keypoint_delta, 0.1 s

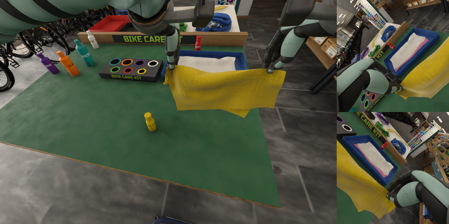R 191 169 222, -1 100 0, 22 0 98, 0, tips 15 42 101, 20 54 105, 3 51 104. L -6 174 281, 0 100 0, -22 0 -98, 0, tips 14 -33 106, 20 -41 105, 6 -41 107. Base. Camera 359, -7 79 61, 100 9 0

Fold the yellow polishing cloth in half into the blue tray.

R492506480501501500501501500t502519489i497482493m500491496 L491502480501499500501499500t501477490i496514493m498509495 B500500500
